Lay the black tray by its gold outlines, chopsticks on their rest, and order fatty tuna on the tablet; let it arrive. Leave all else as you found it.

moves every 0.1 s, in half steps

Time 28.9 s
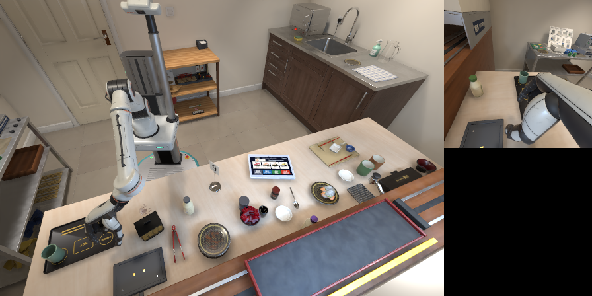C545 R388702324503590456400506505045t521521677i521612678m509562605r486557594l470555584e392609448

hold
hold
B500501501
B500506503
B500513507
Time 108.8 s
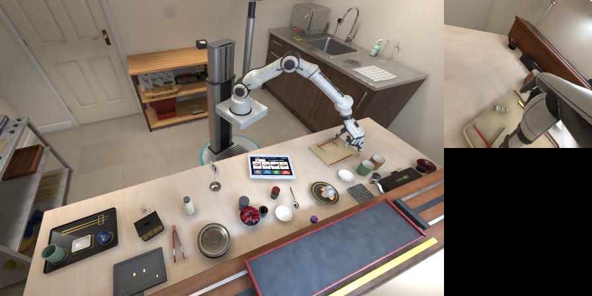C545 R713728490500600500570500429101t521484675i522648676m509564619r483557594l469555585e601616543

Rm500498488
Rm500499495
hold
hold
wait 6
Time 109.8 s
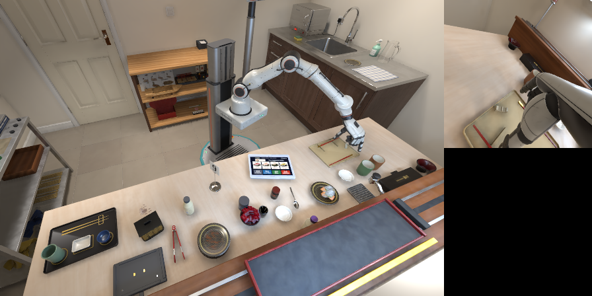C545 R713728490500600500570500429099t521484675i522648676m508562606r483557594l469555585e601616543

R502496501500494500500t500510502i499489502r501501500
R505496503500486500500t500516502i499483502
R507498504501480498500t500515501i500485501
R509498505501474498500t500510500i500490500
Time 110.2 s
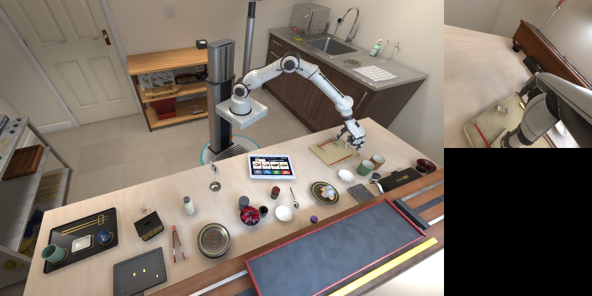C545 R714728491500600500576500435075t522500677i521631678m508562606r485557594l469555585e601616542

R509496505501472498500t500509500i500490500
R510496503501474498500t500511500i500489500
R508498502501478498500t500510500i500490500
R503502502501482498500t500509500i500489500
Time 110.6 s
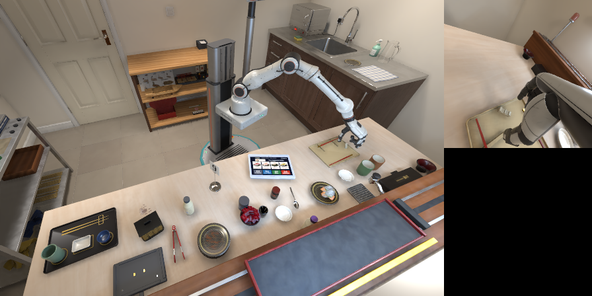C545 R716728491500600500586500449058t522511677i521619678m508562606r485557594l469555585e601617540

R499502502501486498500t500509500i500489500
R498502499501490498500t500509500i500488500
Rt500509500i500487500
Rt500510500i500487500m501500500
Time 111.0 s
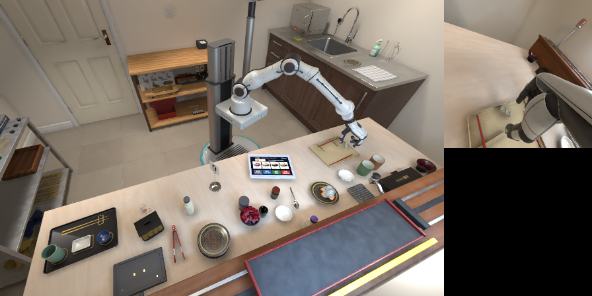C545 R717729491500600500591500458037t521524677i522603679m508561606r485557594l469555585e601618539

Rt500511499i500493499
Rt500511499i500494499
Rt500502499i500495499l501500499
Rt500499500i499500500
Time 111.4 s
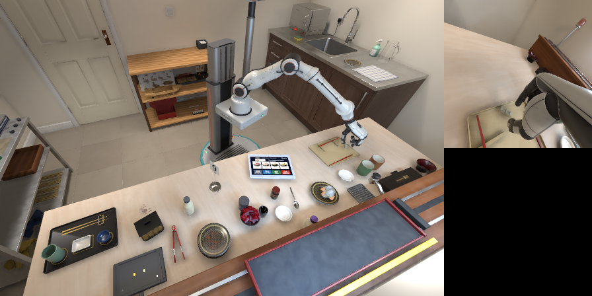C545 R717729491500600500591500458020t522535676i522593678m509561606r485557594l469555585e601618539

Rt500502500i499500500l501500500
hold
Rt500504500
Ri500499500
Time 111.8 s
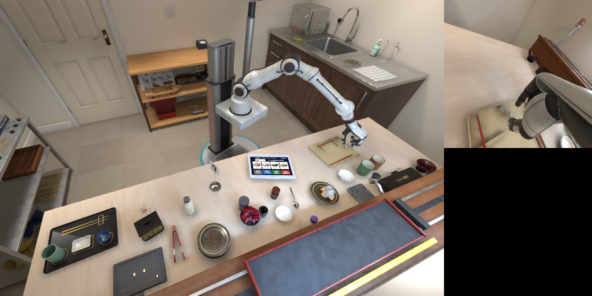C545 R717729491500600500591500458018t522538676i521593678m509561606r485557594l469555585e601618539

Rt501514497i502486497m500500497r500500497l501500497
Rt500500501i500500501m499500500r499500500l501500500
R497502501t500503500i500497500m499500500r499500500l501500500
R498510499t499495501i499507501m500500502r499500501
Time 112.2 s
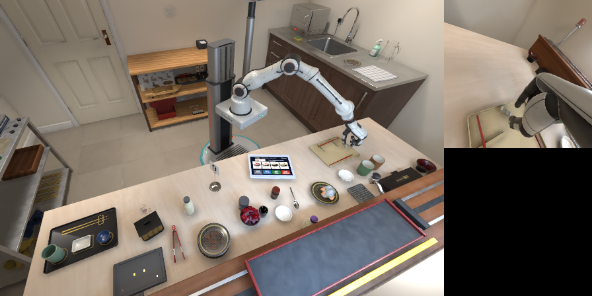C545 R717729491500600500591500458012t522542676i522589678m509561605r484557593l469555584e601618539

R498520499
R498522499500498500500
R498520499m499500500
R498514499
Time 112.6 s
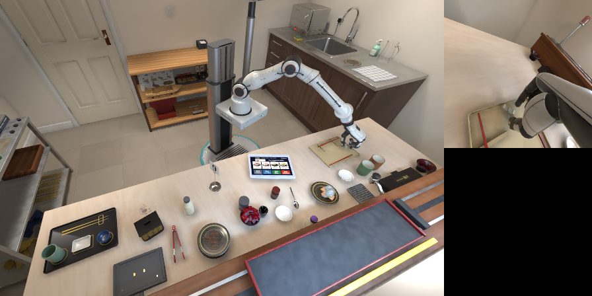C545 R717734491500600500591500459016t521540676i522593678m509562606r484557593l469555584e602621538

R497508501
hold
hold
hold
Rt500504500i501496500
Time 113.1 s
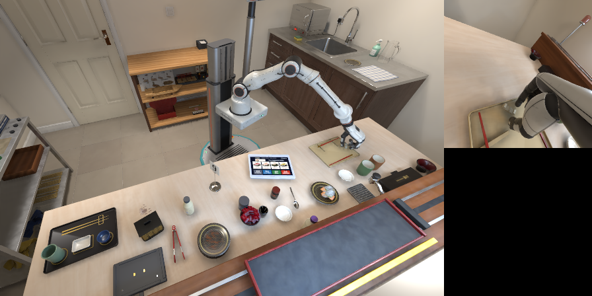C545 R717736491500600500591500458016t521540676i522592678m508562606r484557593l469555584e603621538

hold
hold
Rt500503500i501497500m499500500
Ri501497500
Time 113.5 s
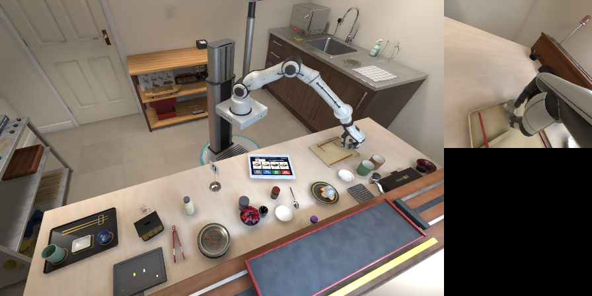C545 R717736491500600500591500458008t522545676i524588678m508561606r484557593l469555584e603621538

Rt500503500i500497500
Rt500503500i500497500
Rt500503500i500497500
Rt499503500i500496500
Rt499503500i500496500
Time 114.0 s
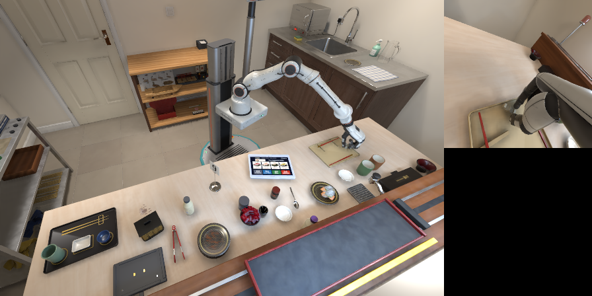C545 R717736491500600500591500458002t522549676i524583678m508561606r484557593l469555584e603621538

Rt500503500i500496500
Rt500503500i500496500r501500500
Rt500501499i500498499m500500499
Rt500505499i500495498m501500496r501501497l501500498
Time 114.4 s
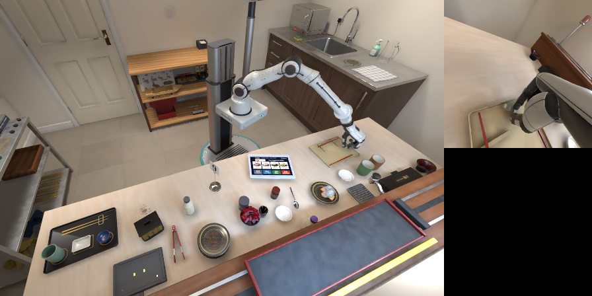C545 R717736491500600500591500458000t521550676i524581678m508561606r485557594l469555584e603621538

Rt501508498i501493497m501499495r500500496l501501496
Rt501508498m501500495r500500496
Rt501508498i500493498m501500495r501500496l501501496
Rm500500496r501501496l501501497
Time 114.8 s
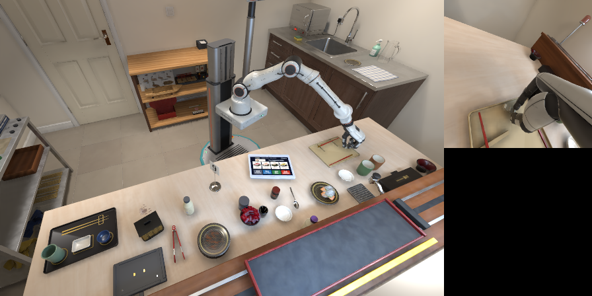C545 R717736491500600500591500458000t521551676i523580678m509562598r486557588l470557579e603621538

Rm500500496r500501496l501501497
Rm500500496r500501496l500501497
Rm500500496r500501496l500501497
R498490499m500500496r500501496l500501497
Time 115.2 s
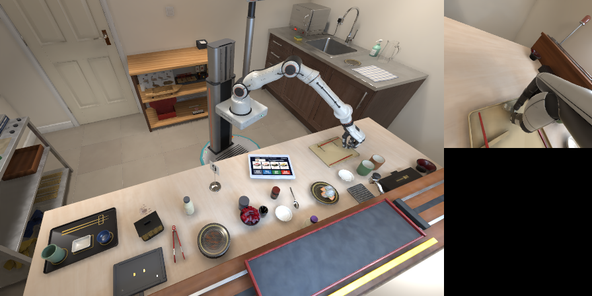C545 R717736491500600500591500458000t521551676i523580678m509562594r486559583l469558575e603621538

R498472499501502498500m500501496l500501497
R496448491499506497500r499502498
R491432476496512495500m500501497r499502498
R485426454495516492500
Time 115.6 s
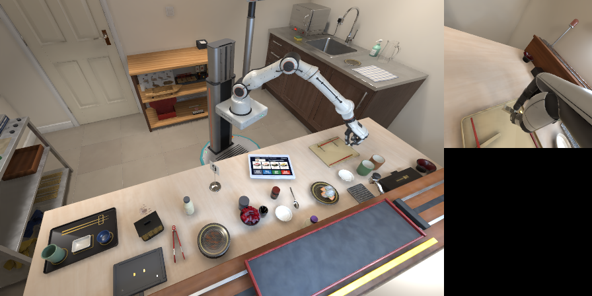C545 R716724488503600498588497453000t521551676i523580678m509563589r486560580l469559572e599617539

R477426433493518491500
R469434419492520490500
R465440414490524489500
R458446414489526491500
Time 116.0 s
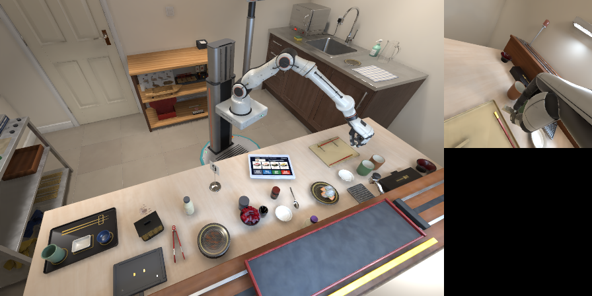C545 R710711470510599492578487439000t521551676i523580678m509563589r486560580l469559572e593610537

R452450413489526491500
R446454414487526490500
R441458416486526492500
R436462420485526494500
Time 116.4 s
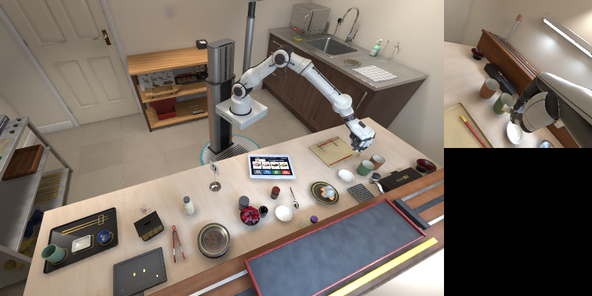C545 R699701451515597481564476427000t521551676i523580678m509563589r486560580l469559572e586606536

R430466421485526494500
R423474426485526494500
R416478429485526494500
R412486436484524495500
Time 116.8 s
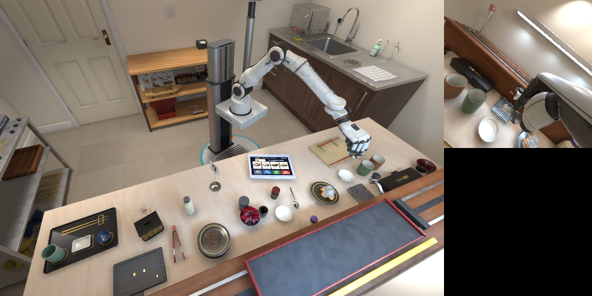C545 R682696434516594469548466419000t521551676i523580678m509563589r486560580l469559572e580602535

R409490441486524496500
R413496451488522497500
R418502458489520498500
R429506467491516499500
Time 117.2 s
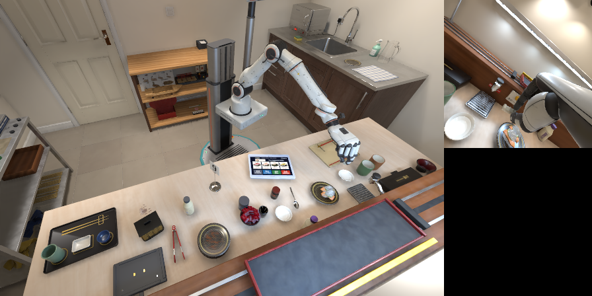C545 R664695423513591460534458416000t521551676i523580678m509563589r486560580l469559572e574599535

R441504474493512500500t500508498m500501500r500501499
R458504484495508501500
R480502495497504501500
hold
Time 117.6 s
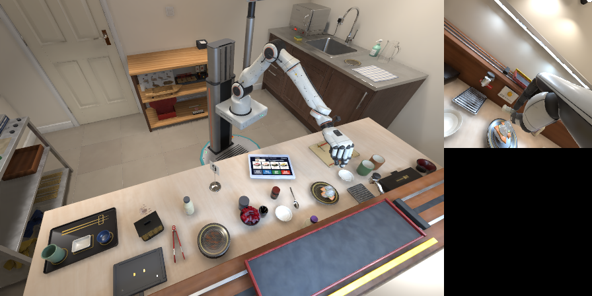C545 R657696420511589456531455416000t520552676i523580678m509564589r486561579l469559572e572598534

hold
hold
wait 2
R497500501
hold
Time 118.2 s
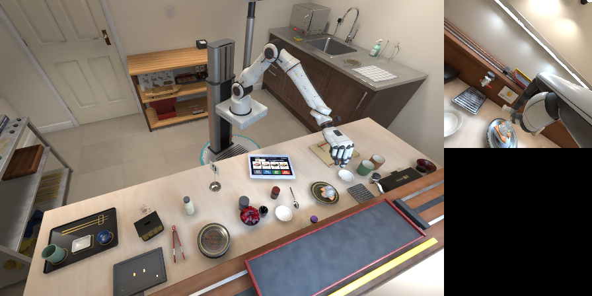C545 R657696420511589456531455416000t520552676i523580678m509564589r486561579l469559572e572598534

hold
R499498502
hold
B500498498
B500492491
B499482481
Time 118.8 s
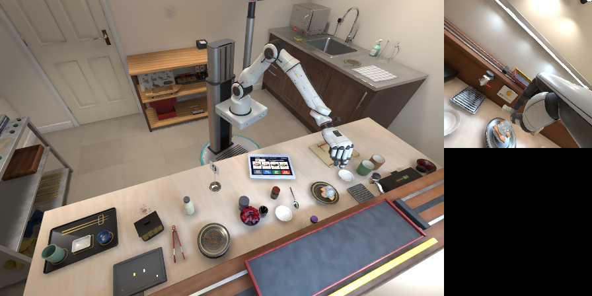C545 R656696419510589456530455416000t520552676i523580678m509564589r486561579l469559572e571598533

B499471469
B498461459
B497452450
B496446443
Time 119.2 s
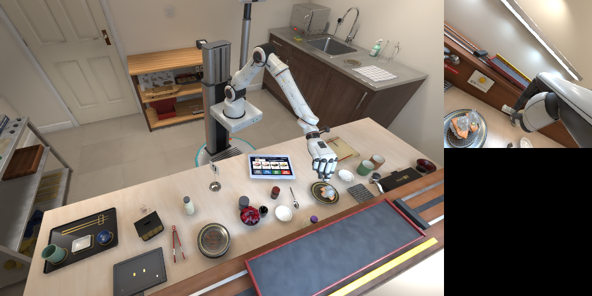C545 R622696395505589455520455413000t520552676i523580678m509564589r486561579l469559572e552598519

B495440436
B495436432
B495433429
B494433427
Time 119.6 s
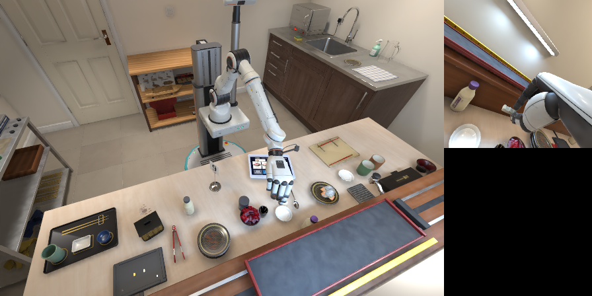C545 R560696364496589455502455411000t520552676i523580678m509564589r486561579l469559572e516598499

B494433428
B494435430
B495440436
B496445440
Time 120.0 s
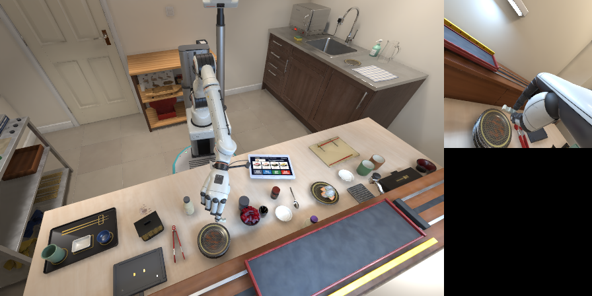C545 R491696346487589457483456412000t520552676i523580678m509564589r486561579l469559572e477598488

B497451447
B498460457
B498468466
B499479477
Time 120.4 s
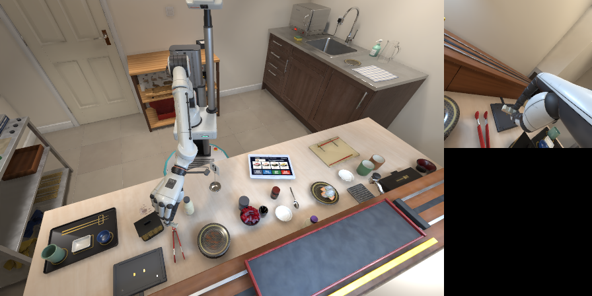C545 R445696343482590459471456415000t520552676i523580678m509564589r486561579l469559572e450598485

B500489488
hold
hold
hold
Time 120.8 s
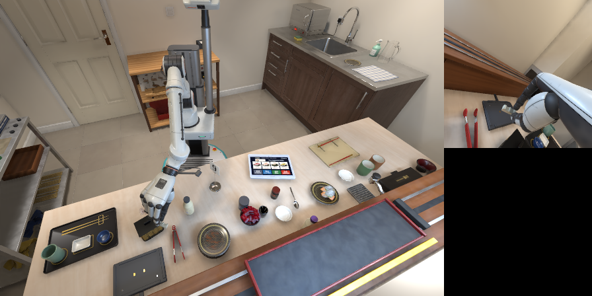C545 R438696343481589460470455416000t520552676i523580678m509564589r486561579l469559572e446598485

hold
R494498503
R477494508502504498500
R452492514503510495500
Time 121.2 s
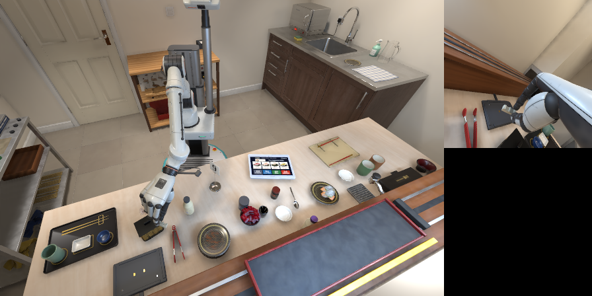C545 R436696343480590460468456416000t520552676i523580678m509564589r486561579l469559572e445598485

R426490518507514495500
R408492523509518492500
R399496524511522490500
R393502527511526490500
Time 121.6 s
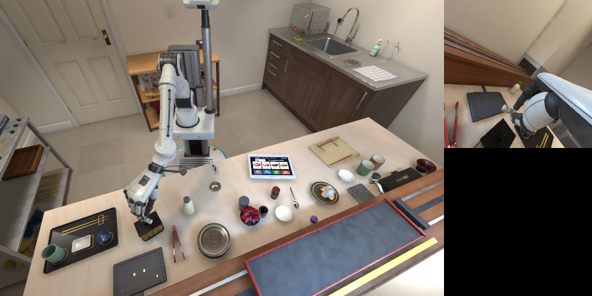C545 R421695347481592467457462418000t520552676i523580678m509564589r486561579l469559572e440597487

R389506528511528490500
R391512528510528488500
R393520527510528488500
R395526525510528488500
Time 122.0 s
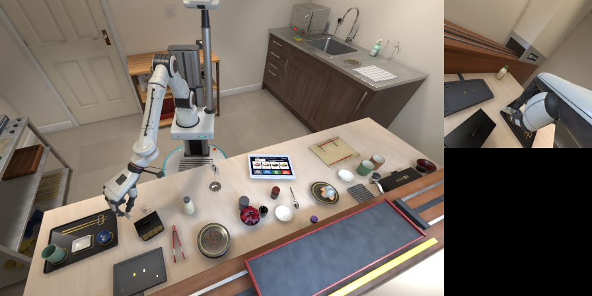C545 R394699354485597479436474427000t520552676i523580678m509564589r486561579l469559572e434598485

R395530527510530486500
R397534527508530487500
R397538527506530487500
R399544526506528487500
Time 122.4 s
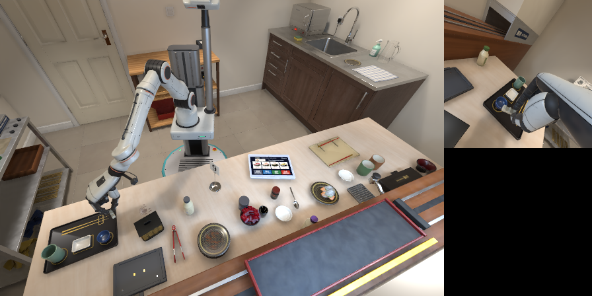C545 R372707359492599488420487442000t520552676i523580678m509564589r486561579l469559572e425603480

R401548526506526487500
R405550525504526487500
R411552524502526488500
R422552521500522490500
